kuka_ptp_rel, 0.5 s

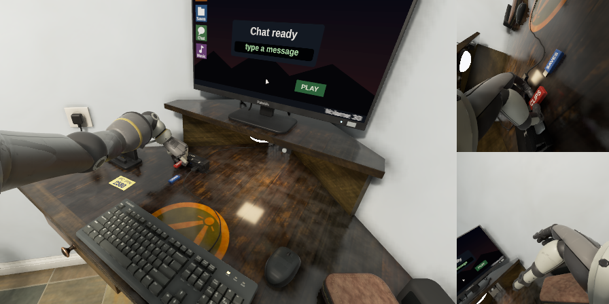R joints 35 26 -19 140 28 -42 90, 556 -28 1099, 27 96 -5, 94 -25 22, 81, tips 13 -10 103, 18 89 104, 3 90 105, -11 90 102, -24 88 86. L joints 27 57 46 35 72 -84 -122, 410 741 780, 25 27 -93, -71 70 1, 7, tips 16 -25 91, 16 -51 92, 5 -38 53, -8 -35 47, -18 -35 43. Torso joints 183. Camera 420 -1 1265, 20 84 -50, 98 -20 6

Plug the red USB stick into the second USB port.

R: PTP_REL {A1 0.06, A2 -0.07, A3 -0.07, A4 -0.06, A5 -0.06, A6 -0.05, A7 -0.01}
L: PTP_REL {A1 7.68, A2 2.87, A3 -4.87, A4 -9.15, A5 -1.28, A6 1.14, A7 -4.14}
L: GRIP(0.0)
